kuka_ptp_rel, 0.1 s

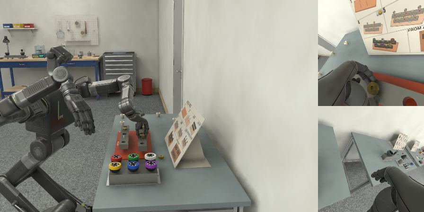R joints 133 71 -95 101 -104 96 -128, 474 -432 320, 0 0 -100, 88 -47 0, 96, tips 15 -12 123, 21 106 124, 4 106 125, -13 107 122, -28 104 102. L joints 107 16 -107 90 76 -104 138, 526 107 94, 0 -1 -100, -40 -92 0, 33, tips 15 -22 124, 24 -71 126, 6 -71 126, -10 -40 66, -21 -39 60. Torso joints 227. Base. Camera 1073 -1407 706, -27 93 -26, 96 28 -1

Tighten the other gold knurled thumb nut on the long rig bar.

R: PTP_REL {A1 0.04, A2 -0.04, A3 0.02, A4 0.01, A5 0.01, A6 0.06, A7 0.03}
L: PTP_REL {A1 0.68, A2 -2.30, A3 -2.32, A4 -5.44, A5 6.53, A6 -0.78, A7 6.42}
L: GRIP(28.4)
L: SET_thumb({thumb_x 0.1, thumb_y -2.9, thumb_z 0.0})
L: SET_index({index_x 0.0, index_y 4.9, index_z 0.0})
L: SET_middle({middle_x 0.0, middle_y 4.9, middle_z 0.0})
